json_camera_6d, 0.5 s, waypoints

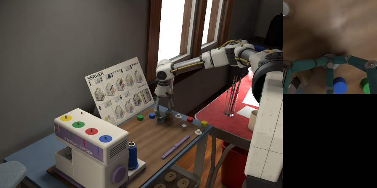R 104 131 1669, -4 90 44, -99 -9 9, 11, tips 0 -11 199, 11 6 199, -11 6 199. Base. Camera 1668, 4 -89 -44
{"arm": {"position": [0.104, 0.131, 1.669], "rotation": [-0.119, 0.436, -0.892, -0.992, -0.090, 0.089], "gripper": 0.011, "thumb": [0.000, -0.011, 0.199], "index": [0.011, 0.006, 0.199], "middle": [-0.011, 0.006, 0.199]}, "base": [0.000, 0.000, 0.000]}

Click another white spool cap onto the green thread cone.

{"arm": {"position": [0.015, 0.078, 1.512], "rotation": [0.290, 0.438, -0.851, -0.956, 0.089, -0.280], "gripper": 0.000, "thumb": [0.000, -0.003, 0.196], "index": [0.001, 0.001, 0.196], "middle": [0.000, 0.001, 0.196]}, "base": [0.000, 0.000, 0.000]}
